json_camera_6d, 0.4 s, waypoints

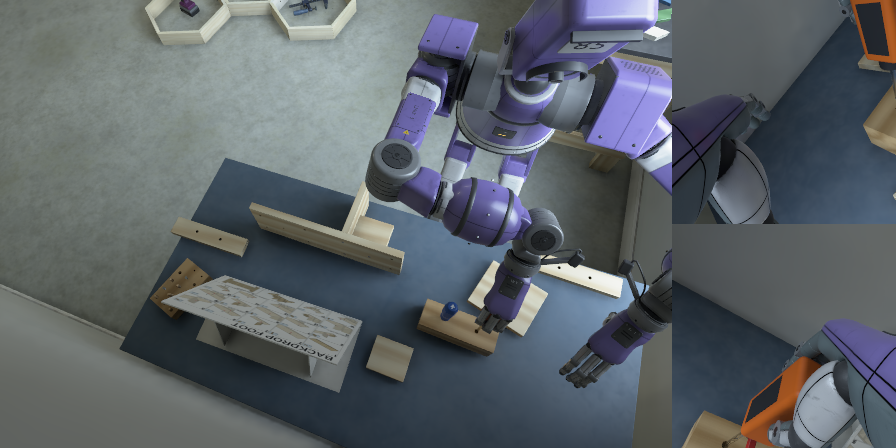R 344 188 922, 7 44 89, -50 79 -35, 35, tips 10 25 123, 20 74 125, 4 77 125, -13 76 122. L 526 254 911, 8 41 91, 72 -65 23, 96, tips 15 36 106, 21 -130 107, 4 -131 108, -13 -131 105. Base. Camera 1194, -8 -41 -91
{"right": {"position": [0.344, 0.188, 0.922], "rotation": [0.866, 0.421, -0.271, -0.496, 0.792, -0.355], "gripper": 0.035, "thumb": [0.010, 0.025, 0.123], "index": [0.020, 0.074, 0.125], "middle": [0.004, 0.077, 0.125], "ring": [-0.013, 0.076, 0.122]}, "left": {"position": [0.526, 0.254, 0.911], "rotation": [-0.685, -0.639, 0.350, 0.724, -0.650, 0.231], "gripper": 0.096, "thumb": [0.015, 0.036, 0.106], "index": [0.021, -0.130, 0.107], "middle": [0.004, -0.131, 0.108], "ring": [-0.013, -0.131, 0.105]}, "base": [0.000, 0.000, 0.000]}

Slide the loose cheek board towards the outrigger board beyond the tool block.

{"right": {"position": [0.342, 0.191, 0.929], "rotation": [0.866, 0.421, -0.270, -0.496, 0.792, -0.355], "gripper": 0.020, "thumb": [0.021, 0.074, 0.097], "index": [0.020, 0.044, 0.115], "middle": [0.004, 0.058, 0.119], "ring": [-0.013, 0.075, 0.122]}, "left": {"position": [0.526, 0.254, 0.911], "rotation": [-0.685, -0.639, 0.350, 0.724, -0.650, 0.231], "gripper": 0.096, "thumb": [0.015, 0.037, 0.106], "index": [0.021, -0.130, 0.107], "middle": [0.003, -0.130, 0.108], "ring": [-0.013, -0.131, 0.104]}, "base": [0.000, 0.000, 0.000]}
